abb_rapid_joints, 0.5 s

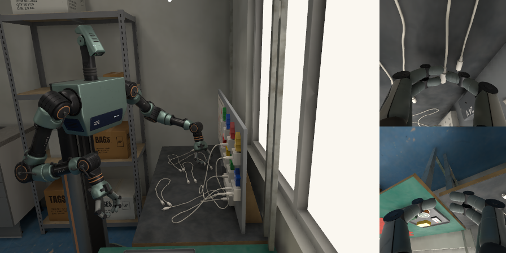R joints -30 13 138 8 -85 -80, 334 -261 93, 38 0 -93, 0 100 0, 22, tips 0 -20 130, 12 19 130, -12 19 131. L joints -11 52 92 60 -65 -145, 434 479 37, 26 -13 -96, 79 59 14, 5, tips 0 14 130, 12 -6 131, -12 -10 131. Torso joints 762. Base. Camera 1075 -1014 740, -42 86 -27, 90 43 -3
T_ROB_R: MoveAbsJ [-30.2,13.4,138.2,8.3,-85.2,-80.3], vmax, fine, tool0;
T_ROB_R: g_MoveTo 22.1;
T_ROB_R: Set_thumb [0.0,-19.9,129.5];
T_ROB_R: Set_index [11.5,19.4,130.5];
T_ROB_R: Set_middle [-11.5,19.2,130.7];
T_ROB_L: MoveAbsJ [-10.6,52.4,91.6,59.8,-65.1,-145.2], vmax, fine, tool0;
T_ROB_L: g_MoveTo 4.7;
T_ROB_L: Set_thumb [0.0,13.5,130.0];
T_ROB_L: Set_index [11.5,-6.5,130.6];
T_ROB_L: Set_middle [-11.5,-10.0,130.9];
Set_torso [761.8];
Set_base [0.0,0.0,0.0];

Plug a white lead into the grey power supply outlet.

T_ROB_R: Set_thumb [0.0,-19.8,129.5];
T_ROB_R: Set_index [11.5,19.4,130.6];
T_ROB_R: Set_middle [-11.5,19.1,130.8];
T_ROB_L: MoveAbsJ [-11.0,53.2,92.1,60.5,-65.1,-144.7], vmax, fine, tool0;
T_ROB_L: g_MoveTo 0.0;
T_ROB_L: Set_thumb [0.0,-2.5,119.0];
T_ROB_L: Set_index [11.5,5.5,123.2];
T_ROB_L: Set_middle [-11.5,4.0,122.8];
Set_base [0.1,0.2,0.0];
